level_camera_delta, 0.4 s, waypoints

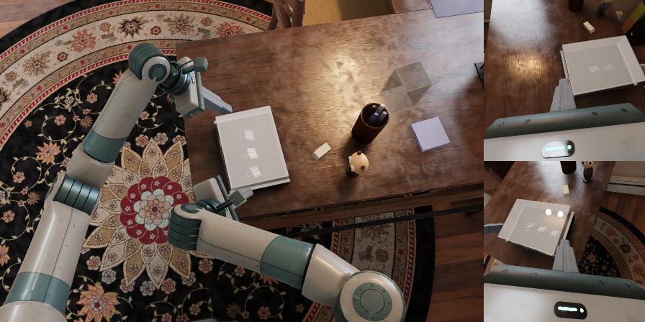R 3 1009 263, 41 79 45, 39 30 -87, 0. L -48 1007 479, 57 82 -1, 14 -11 -98, 0. Camera 1069, -1 95 32, 100 1 0

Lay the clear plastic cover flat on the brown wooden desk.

R498491508500500500500 L502491491500500500500
